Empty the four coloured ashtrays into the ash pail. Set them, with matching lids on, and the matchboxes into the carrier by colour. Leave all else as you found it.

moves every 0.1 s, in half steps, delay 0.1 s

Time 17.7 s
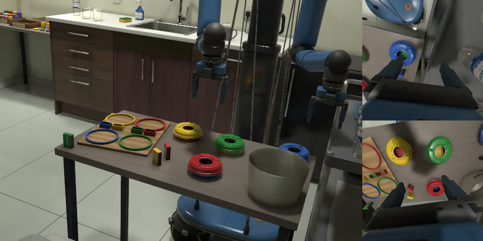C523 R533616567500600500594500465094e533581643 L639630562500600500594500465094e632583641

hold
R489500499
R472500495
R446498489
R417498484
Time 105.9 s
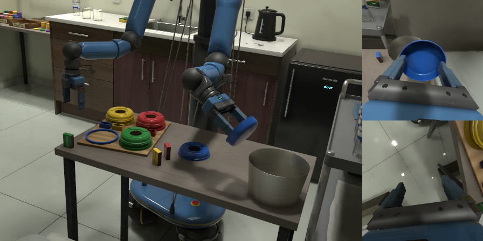C523 R395653627500600500577500436094e447593688 L550619514564554445436496423085e542596620

L406504551521496524500
L404504554520496522500
L404504554518498520500
L406504551516498521500
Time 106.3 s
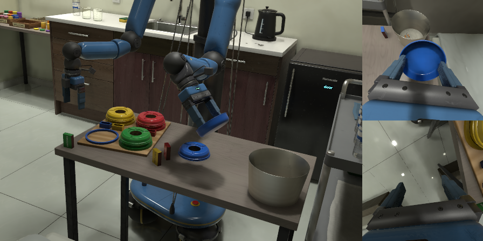C523 R395653627500600500577500436094e447593688 L529620525553571455438497422085e537595620

L406506551516498521500
L406506553515498519500
L404506554515496519500
L404506552515496517500
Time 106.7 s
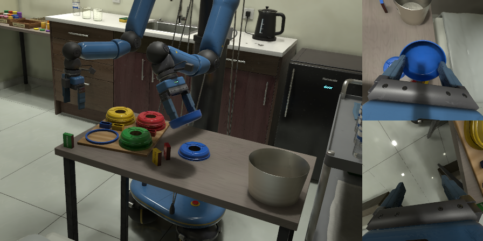C523 R395653627500600500577500436094e447593688 L507622537542583464439497421085e531593619

L404506552515498517500
L404506552515498517500
L404506552515498517500
L406506551512498515500
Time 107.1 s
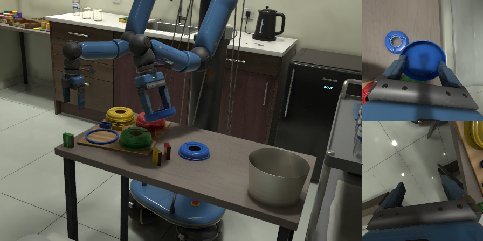C523 R395653627500600500577500436094e447593688 L486623549531592474439498421085e523590617

L406506551512498515500
L404508552512498515500
L406512551512498515500
L405520549512498515500
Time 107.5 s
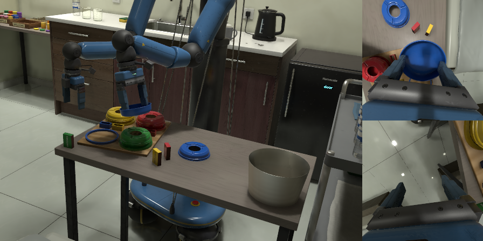C523 R395653627500600500577500436094e447593688 L464626560520596483440498420085e514587617

L407528549512498515500
L413540545512498515500
L420552541512498513500
L432568534510498514500
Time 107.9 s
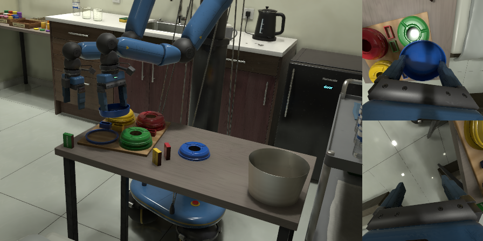C523 R395653627500600500577500436094e447593688 L444634571510599493441500419085e506582617

L447580526510498514500
L467584517509498512500
L484578508507498511500
L496558501504500507500
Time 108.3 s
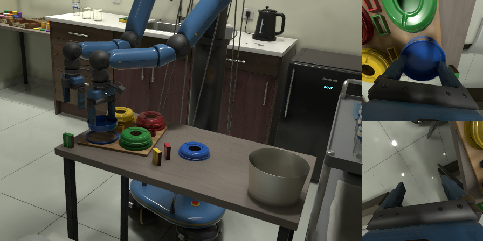C523 R395653627500600500577500436094e447593688 L436652575501600500442501419085e503579616

L501536498
L501522498
L501514498500498500492
L500508498
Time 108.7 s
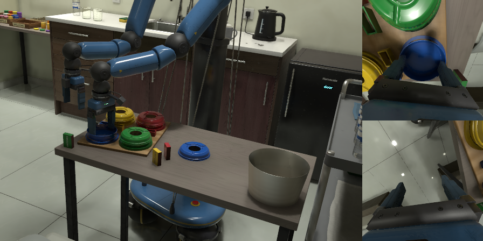C523 R395653627500600500577500436094e447593688 L436658575500600500442500419085e502578615

L500504500
hold
hold
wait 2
L502492500500500500460
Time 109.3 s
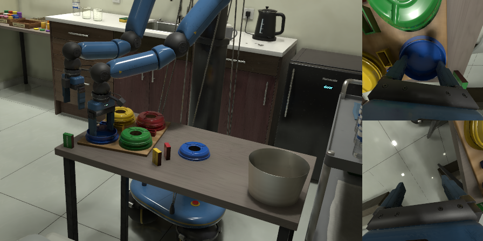C523 R395653627500600500577500436094e447593688 L436659575500600500442500419077e501578615

L502484500500500500460
L500476500500500500460
L504470501500500500460
L526464497500498500460
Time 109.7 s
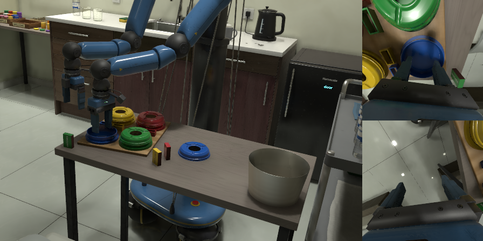C523 R395653627500600500577500436094e447593688 L436654575500600500442500419040e503580616

L551462491500496500469
L577470486500494500500
L597480483500492500500
L603490484500492500500
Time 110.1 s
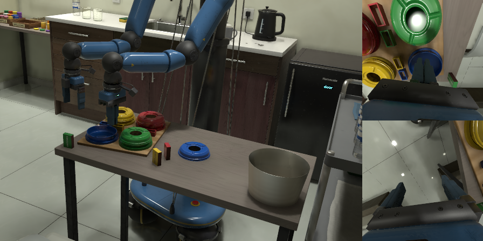C523 R395653627500600500577500436094e447593688 L452647572500600500446500416007e517589620

L605494483500492498500
L605498481500492498500
L603500482500492498500
L601500482500490498500
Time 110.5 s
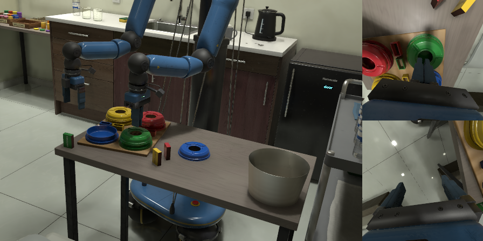C523 R395653627500600500577500436094e447593688 L475646568500600500451500413007e531595625

L603500482500490500500
L603502484500492500500
L603504484500492498500
L603506482500492498500
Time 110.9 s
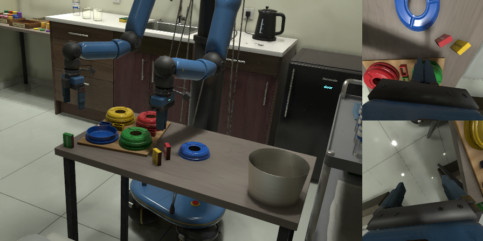C523 R395653627500600500577500436094e447593688 L498647564500600500457499410007e542598631

L601510482501492498500
L597520483500492500500
L591530485500492500500
L563534488500494498500
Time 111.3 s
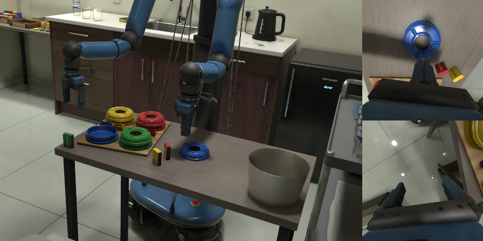C523 R395653627500600500577500436094e447593688 L520651561499600500463500407007e548599635

L533532493500496498500
L512520497
L502506500
hold
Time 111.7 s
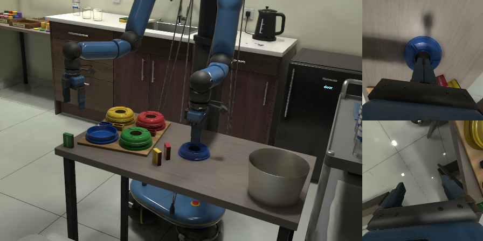C523 R395653627500600500577500436094e447593688 L524656560500600500465500406007e549599636

hold
L500524500
L500546500
L500542500
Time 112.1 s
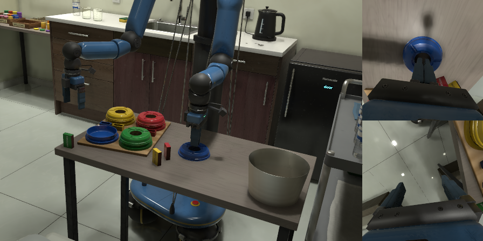C523 R395653627500600500577500436094e447593688 L524661560500600500465500406007e549599636

L500528500500500500515
L500516500
L500506500
hold
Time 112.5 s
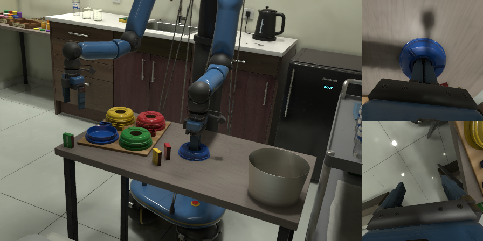C523 R395653627500600500577500436094e447593688 L524665560500600500465501406017e549599635

hold
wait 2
L498496500
L500490500
L500480500
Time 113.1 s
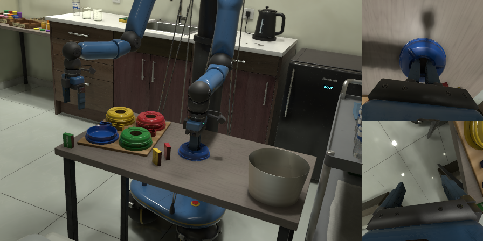C523 R395653627500600500577500436094e447593688 L524664560500600500465500406018e549599635

L500468502
L497446503
L490426502
L472414505
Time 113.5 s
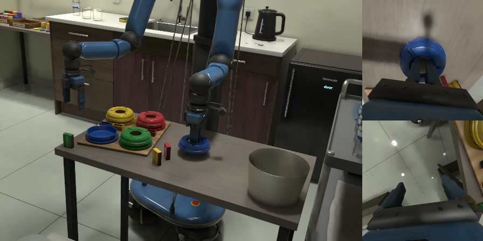C523 R395653627500600500577500436094e447593688 L523653560500600500465500406018e548599636

L453414508500500500500
L424440511
L403470517
L393490519
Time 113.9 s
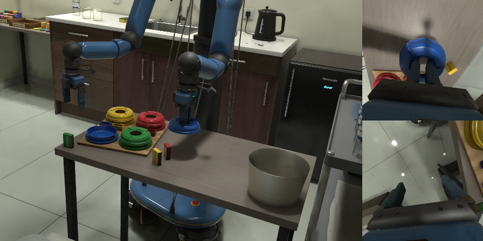C523 R396653627500600500577500436094e447593688 L507639563500600500465500406018e544598631

L391498520
L391498518
L391498518
L391500518
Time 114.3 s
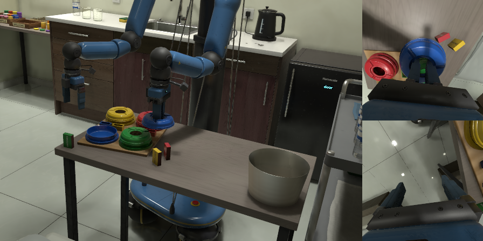C523 R395653627500600500577500436094e447593688 L483639567501600500465500406018e535596626

L391500518
L391498520
L391498520
L391500518
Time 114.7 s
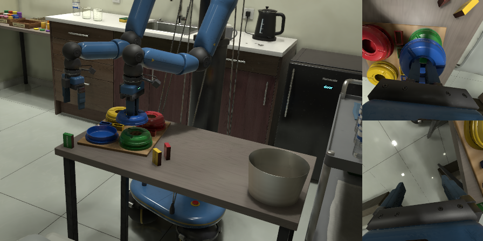C523 R395653627500600500577500436094e447593688 L459639571501600500465500406018e521591621

L393506517
L407530516
L425554513
L454558508
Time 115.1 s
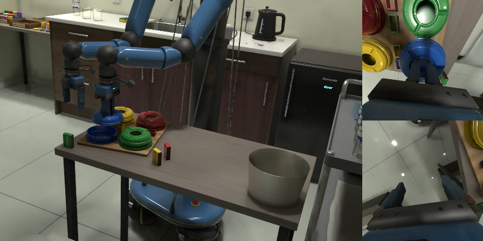C523 R395653627500600500577500436094e447593688 L438646575501600500465500406018e506582617

L482548503
L498526499
L502508500
L502500500
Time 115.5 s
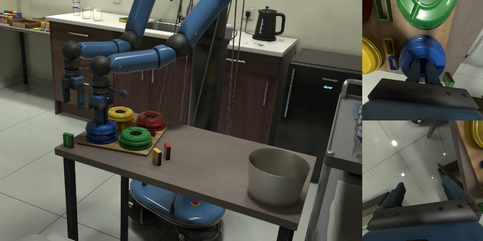C523 R395653627500600500577500436094e447593688 L436653575500600500465500406018e503580616

hold
hold
L502508500
L502516500
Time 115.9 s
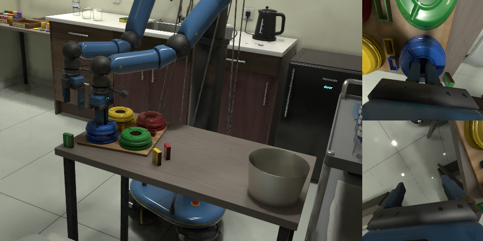C523 R395653627500600500577500436094e447593688 L436654575500600500465500406018e503580616

L500516500
L500512500500500500495
L500506500
L500502500
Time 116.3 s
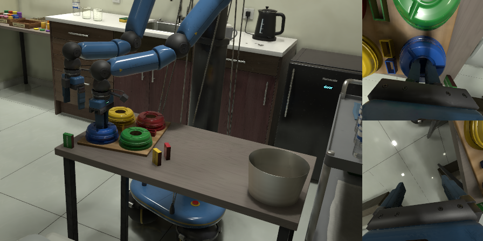C523 R395653627500600500577500436094e447593688 L436657575500600500465500406018e502579615

L500500500
hold
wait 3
L500490500
L500480500
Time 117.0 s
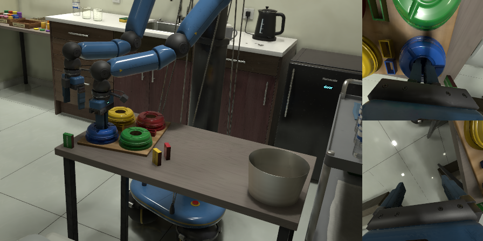C523 R395653627500600500577500436094e447593688 L436657575500600500465500406013e502579615

L500472502
L500466502
L500462500
L502464500
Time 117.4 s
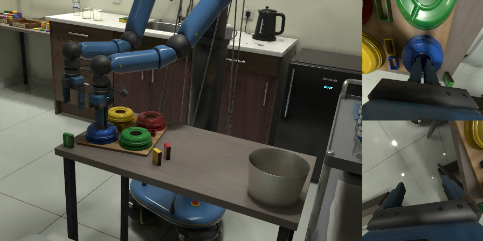C523 R395653627500600500577500436094e447593688 L436650575500600500465500406013e504580616

L502474500
L500482500
hold
L500496502
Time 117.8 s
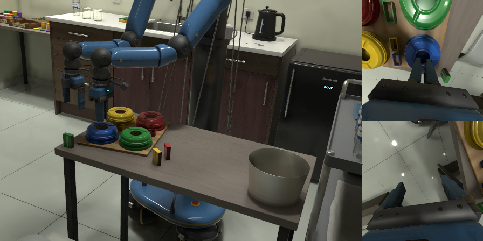C523 R395653627500600500577500436094e447593688 L436645575500600500465500406013e504581616

hold
L500500500
hold
B500500499
B502504490
